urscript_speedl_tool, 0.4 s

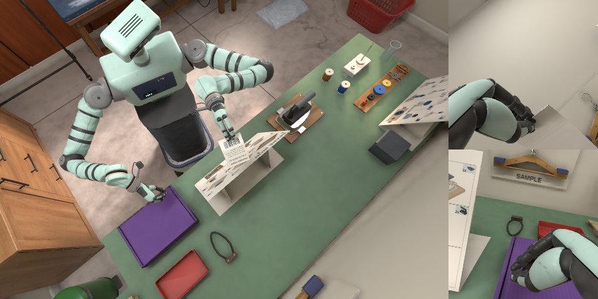R -297 936 176, 52 82 25, 44 -1 -90, 0, tips 12 34 104, 17 42 105, 3 40 104. L -16 652 295, 38 50 -78, -22 87 45, 0, tips 10 -35 103, 18 -41 105, 3 -43 105. Base. Camera 1078, -4 93 36, 100 5 0

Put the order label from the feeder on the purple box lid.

speedl(in_tool([0.000, 0.001, 0.001, 0.00, 0.00, 0.00]), a=5) # right
rq_move(254) # right
set_thumb([0.000, 0.000, 0.000]) # right
set_index([0.000, 0.000, 0.000]) # right
set_middle([0.000, 0.000, 0.000]) # right
speedl(in_tool([0.000, 0.000, 0.001, 0.00, 0.00, 0.00]), a=5) # left
rq_move(255) # left
set_thumb([0.000, 0.000, 0.000]) # left
set_index([0.001, 0.002, 0.000]) # left
set_middle([-0.001, -0.010, 0.007]) # left
set_base([0.078, -0.306, 0.222])
